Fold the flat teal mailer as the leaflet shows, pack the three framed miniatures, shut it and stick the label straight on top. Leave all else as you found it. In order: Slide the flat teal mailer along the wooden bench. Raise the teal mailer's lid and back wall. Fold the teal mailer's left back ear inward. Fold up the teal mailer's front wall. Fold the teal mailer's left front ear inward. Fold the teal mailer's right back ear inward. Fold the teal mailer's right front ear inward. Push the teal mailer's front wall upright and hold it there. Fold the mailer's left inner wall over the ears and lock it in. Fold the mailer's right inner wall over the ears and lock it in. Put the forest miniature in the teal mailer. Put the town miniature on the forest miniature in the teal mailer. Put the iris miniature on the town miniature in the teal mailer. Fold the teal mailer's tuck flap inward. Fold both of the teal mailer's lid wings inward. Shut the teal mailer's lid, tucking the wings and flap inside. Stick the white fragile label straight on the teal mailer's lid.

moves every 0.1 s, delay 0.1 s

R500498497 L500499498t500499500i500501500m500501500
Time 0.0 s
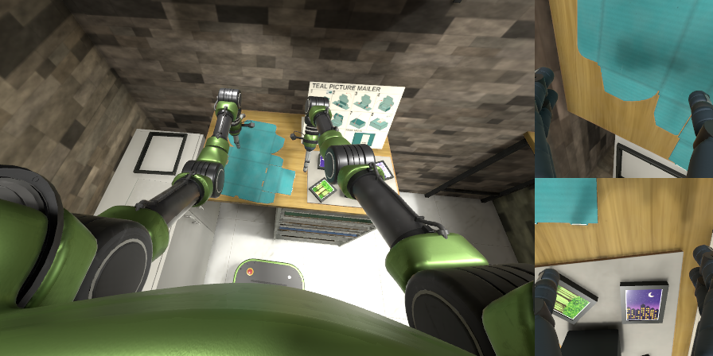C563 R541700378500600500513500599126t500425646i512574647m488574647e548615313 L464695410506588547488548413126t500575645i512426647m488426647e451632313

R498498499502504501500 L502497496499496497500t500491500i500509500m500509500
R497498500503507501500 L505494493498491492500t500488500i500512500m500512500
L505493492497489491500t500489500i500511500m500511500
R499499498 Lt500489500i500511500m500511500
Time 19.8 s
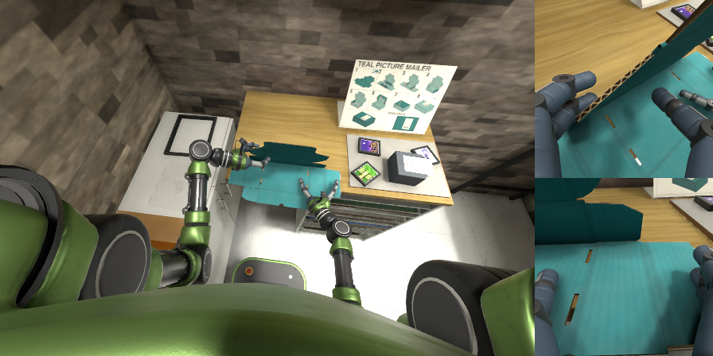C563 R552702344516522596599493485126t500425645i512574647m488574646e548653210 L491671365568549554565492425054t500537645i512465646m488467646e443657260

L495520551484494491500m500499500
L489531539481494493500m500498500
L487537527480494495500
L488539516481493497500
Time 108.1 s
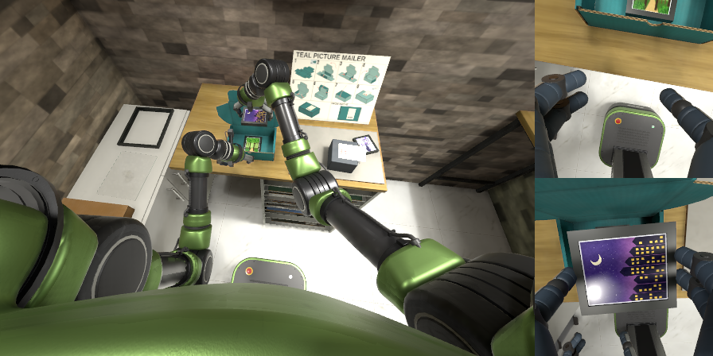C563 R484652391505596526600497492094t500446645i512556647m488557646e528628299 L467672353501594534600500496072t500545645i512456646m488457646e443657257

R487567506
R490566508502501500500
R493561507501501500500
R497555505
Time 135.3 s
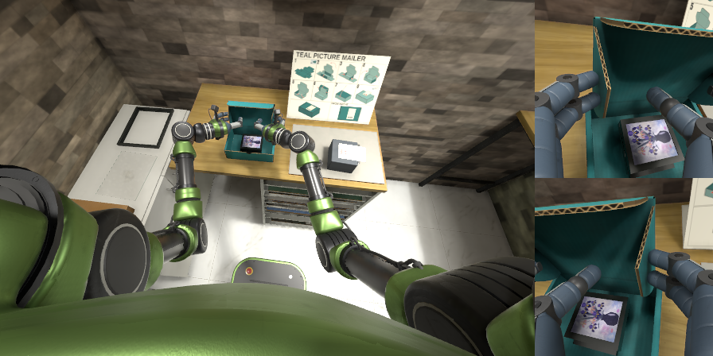C563 R501664395478544587598514517048t500466645i512530646m488532646e547652264 L457664400539544581592485464050t500533646i512467647m488467647e437653276

R529479482493497514500t500487500i500514500m500513500 L467484487493505489500
R519473489490499517500i500512501 L478479493489503486500t500505500
R511470495487501518500 L486476497487502484500m500498500
R506468497486501519500i500503500 L491474498486501483500
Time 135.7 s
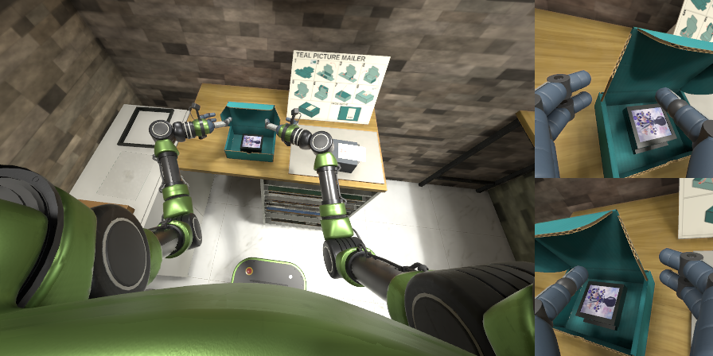C563 R509656391468547582593533517073t500454646i512543647m488544646e550653263 L448659397548545575587469463064t500541646i512460646m488460647e433652281

R503470500487501519500 L494473498486501483500
R501475506489501517500 L495472497485500482500
R497486519491501513500 L497475501486500484500
R491500536494501508500 L501482508488500486500
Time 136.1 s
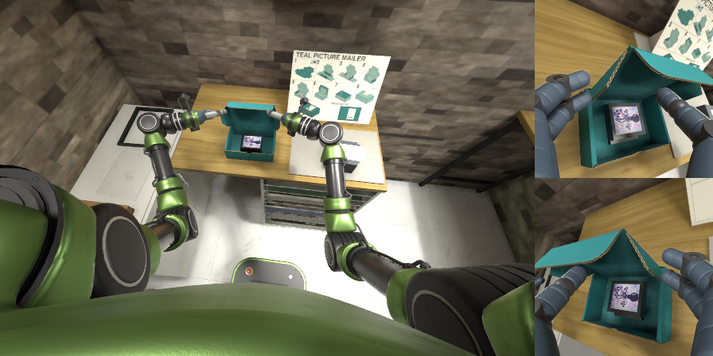C563 R509649392460551576585552510074t500454645i512545647m488545646e550651268 L447650397558547567579446469064t500541646i512460646m488460647e430650285

R489508539 L508493521492500490500
R492508528 L516505535495500493500
L519510536
L514507524
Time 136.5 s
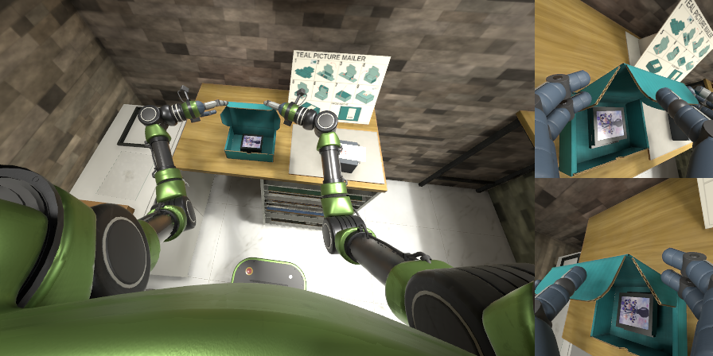C563 R506651402458552575583555508074t500454645i512545647m488545646e550647276 L450650404562546563573437474064t500541646i512460646m488460647e429647290

hold
hold
hold
hold
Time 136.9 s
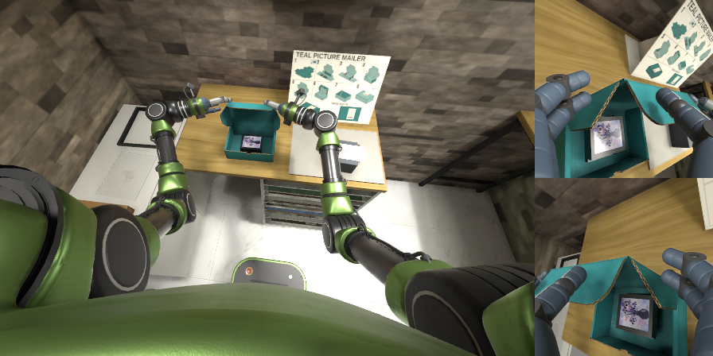C563 R506651403458552575583555508074t500454645i512545647m488545646e549647277 L452651408563546563573437474064t500541646i512460646m488460647e429645295

hold
hold
R501500500
L501499498
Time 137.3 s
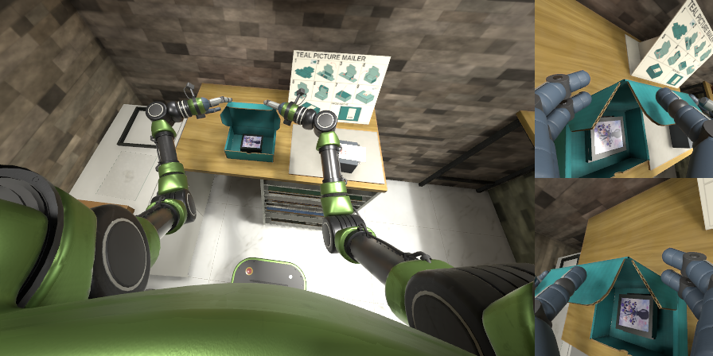C563 R506651403458552575583555508074t500454645i512545647m488545646e549647277 L452651408562546563573437474064t500541646i512460646m488460647e429644295

hold
hold
hold
R492503496499501501500 L508503495499500499500
R484507494498502502500 L515506492498500498500
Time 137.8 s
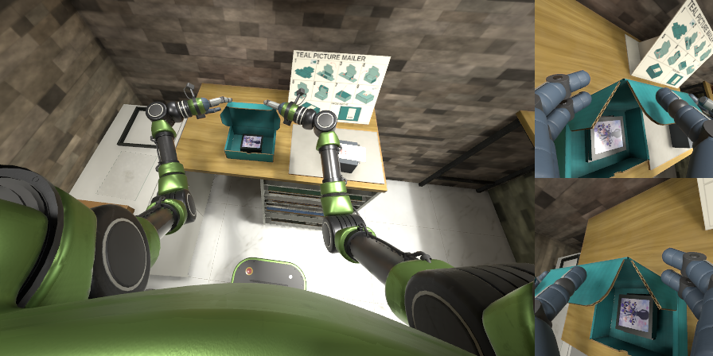C563 R506651403458552575583555508074t500454645i512545647m488545646e549647277 L452651408562546563573437474064t500541646i512460646m488460647e429645295

R477510491498503503500 L522509488496499498500
R476510489498502503500 L522511486497500498500
R481512482502498500500 L516512480502504500500
R487514475507493496500 L509514474509509503500
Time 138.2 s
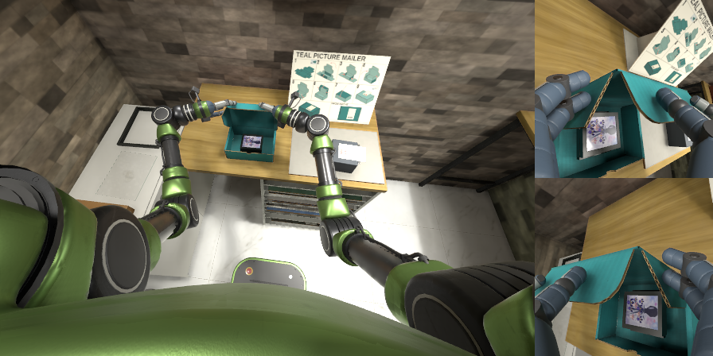C563 R500654401459552575582557505075t500454645i512545647m488546646e547648275 L457654406563547562572435476064t500541646i512460646m488459647e432647292

R493516470511489493500 L503516470514512505500
R495518468513487492500m500498501 L500518469516514506500
R497521469514488492500 L499520469517514506500m500501499
R498523470515488492500 L498522470517513506500
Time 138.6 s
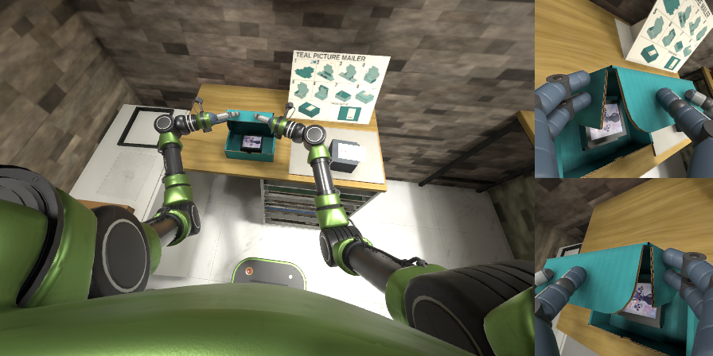C563 R496658393455548575584551518075t500454645i512545647m488546646e548651269 L459659397568542560571442461064t500541646i512460646m488460647e432649287

R498525472515489492500 L498525472518512506500
R499527474516490492500t500501500m500498500 L497527475519511506500m500501500
R499529476517491492500m500498500 L497529477519510506500
R500529479516492492500m500497500 L497528479518509506500
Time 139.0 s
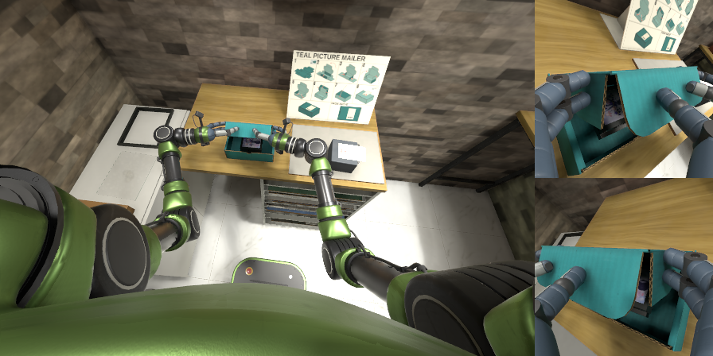C563 R495667383450539577585536537075t500453645i512545646m488546647e549654260 L458667388574534559567459439065t500541646i512460646m488459646e432651283

R500521485512494494500 L498520485513507505500
L499511492m500502501
Ri500499501 Li500501501
hold
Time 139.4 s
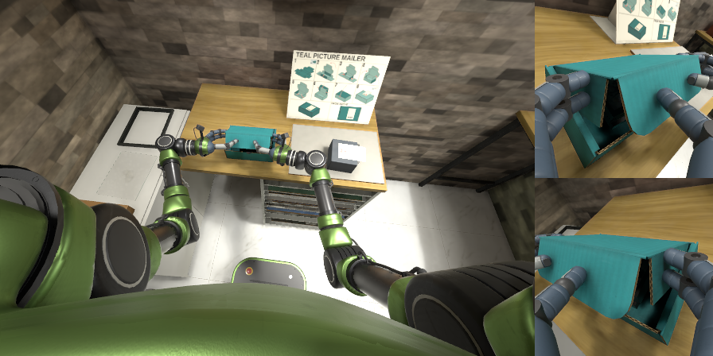C563 R495673379448532579585525546075t500454645i512546646m488546647e550655257 L457673383576529558564472429066t500542646i512459646m488459646e431651282

hold
Li500501500m500503500
R503497497501498496500t500499500i500499500
R510490493504497489500m500498499
R512483491508496483500 Lt500499500i500501500
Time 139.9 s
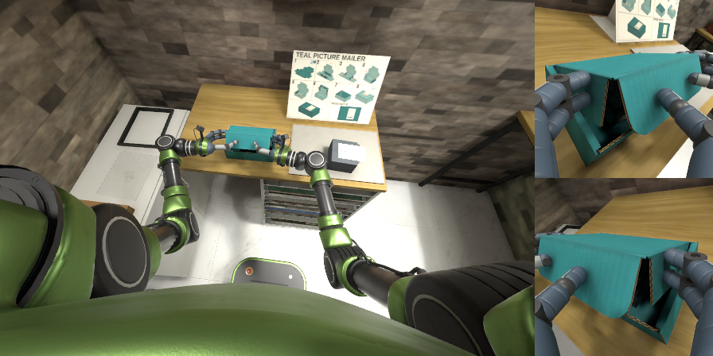C563 R495673378448532579585524547075t500454645i512546647m488546647e550655257 L457674383576529558564472429065t500542646i512460647m488459647e431651282

R509478492510496479500i500501500m500499500
R503477495510495477500i500501500m500502500
R499477497510495477500
R491480499509496479500 Lm500503500
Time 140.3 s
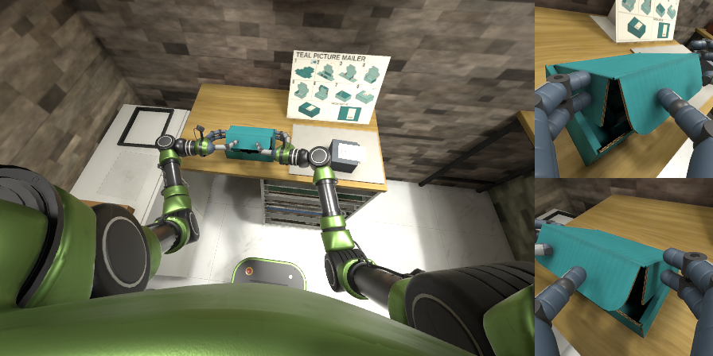C563 R498668376451535580585501552075t500453645i512546647m488544646e550655255 L457674383576529558564472429065t500542646i512460647m488460647e431651282

R480484501508497482500 Lt500498500
R471493503506498488500
R467503505503498493500
R472514507
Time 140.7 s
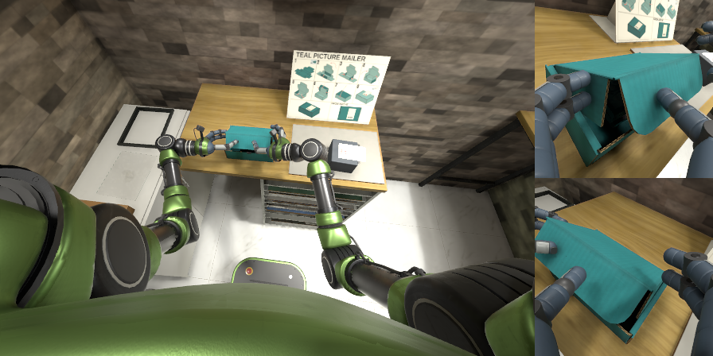C563 R491663377456538581581477554075t500453645i512546647m488545646e547654258 L457674383576529558564472429065t500541646i512460647m488460647e432651282

R482521507 Li500501499
R492521505500500500500 L497494498499499501500t500502500i500498500m500499500
R498514503 L488485497496497503500i500497500
L484478498492494507500m500498499
